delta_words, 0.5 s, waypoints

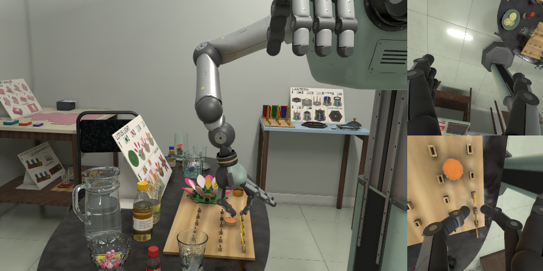R 118 443 965, 26 97 -2, 96 -26 -8, 17, tips 0 -18 145, 23 99 132, 0 17 147, -23 103 129. L 106 -19 425, 0 100 0, -13 0 99, 126, tips 0 76 145, 23 -74 147, 0 -74 147, -23 -74 147. Base. Camera 530, 1 22 98, 100 -3 0

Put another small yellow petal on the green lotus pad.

R right 8 down 29 away 1 open 1t500499500i500503497m500500500r500499500 L right 0 tipaway 0 B500500500
